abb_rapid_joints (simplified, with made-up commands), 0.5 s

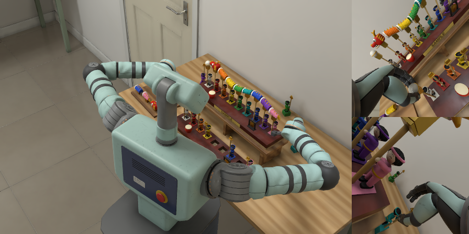R joints 68 56 -74 92 38 -48 80, 630 -190 120, 35 1 -94, 91 23 34, 39, tips 12 13 104, 20 65 105, 6 65 106. L joints 53 82 -52 116 84 -66 56, 483 294 164, -4 2 -100, -97 25 4, 19, tips 13 -24 104, 20 -55 105, 5 -55 105. Torso joints 300. Base. Camera -689 -624 1381, 57 47 -67, 63 -78 -2
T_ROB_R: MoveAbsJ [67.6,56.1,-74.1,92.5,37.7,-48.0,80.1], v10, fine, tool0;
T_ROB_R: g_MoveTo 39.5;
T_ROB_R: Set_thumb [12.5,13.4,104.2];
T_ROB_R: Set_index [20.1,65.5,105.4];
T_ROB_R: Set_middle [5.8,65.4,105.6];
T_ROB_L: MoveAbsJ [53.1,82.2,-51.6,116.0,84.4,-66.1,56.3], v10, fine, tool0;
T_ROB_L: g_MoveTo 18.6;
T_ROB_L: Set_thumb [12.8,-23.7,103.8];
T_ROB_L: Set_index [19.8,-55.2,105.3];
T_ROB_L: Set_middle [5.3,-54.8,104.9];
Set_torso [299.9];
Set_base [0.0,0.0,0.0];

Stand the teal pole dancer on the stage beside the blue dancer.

T_ROB_R: MoveAbsJ [64.8,51.1,-74.8,82.8,32.8,-39.9,76.0], v100, fine, tool0;
T_ROB_R: g_MoveTo 14.5;
T_ROB_R: Set_thumb [12.5,24.3,104.3];
T_ROB_R: Set_index [20.2,51.5,104.6];
T_ROB_R: Set_middle [5.8,52.2,104.8];
T_ROB_L: MoveAbsJ [54.0,82.5,-51.3,115.9,85.8,-66.9,56.1], v20, fine, tool0;
T_ROB_L: g_MoveTo 24.4;
T_ROB_L: Set_thumb [12.6,-20.3,104.1];
T_ROB_L: Set_index [20.1,-58.6,105.4];
T_ROB_L: Set_middle [5.3,-58.4,105.1];
Set_base [0.1,-0.2,0.0];
